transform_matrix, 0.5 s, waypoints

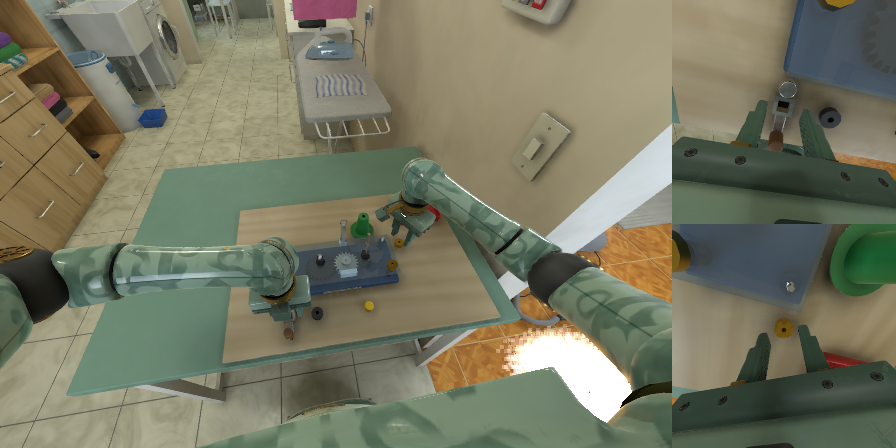R 494 -262 52, 1 0 -100, 89 46 1, 36. L 342 57 46, -1 1 -100, -3 -100 -1, 40. Base. Head -10 51. Camera 129 -14 603, 62 -11 -78, -18 -98 0
right matrix: -0.459 0.889 0.008 0.494 0.889 0.459 -0.003 -0.262 -0.006 0.005 -1.000 0.052; gripper: 0.036
left matrix: 1.000 -0.027 -0.009 0.342 -0.027 -1.000 0.010 0.057 -0.009 -0.010 -1.000 0.046; gripper: 0.040
base: 0.000 0.000 0.000
head: -0.179 0.889

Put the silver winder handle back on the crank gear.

left matrix: 1.000 -0.027 -0.006 0.342 -0.027 -1.000 0.009 0.058 -0.006 -0.008 -1.000 0.024
head: -0.180 0.889
